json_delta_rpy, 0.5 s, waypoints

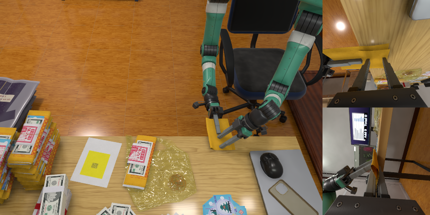R 412 79 0, 80 60 1, 1 0 -100, 2. L 455 113 16, 35 -46 -82, 80 60 0, 37. Base. Camera 1151 256 998, -54 -35 -76, -56 82 2

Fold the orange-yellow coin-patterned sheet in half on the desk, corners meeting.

{"right": {"position": {"x": -1.4, "y": -0.2, "z": -0.8}, "rotation": {"roll": -0.1, "pitch": 0.1, "yaw": 0.0}, "grip": 0.01}, "left": {"position": {"x": -2.8, "y": 43.1, "z": 37.3}, "rotation": {"roll": -2.5, "pitch": -1.7, "yaw": -0.2}}, "base": {"forward": 0.1, "left": -0.1, "turn_left": 0.0}}
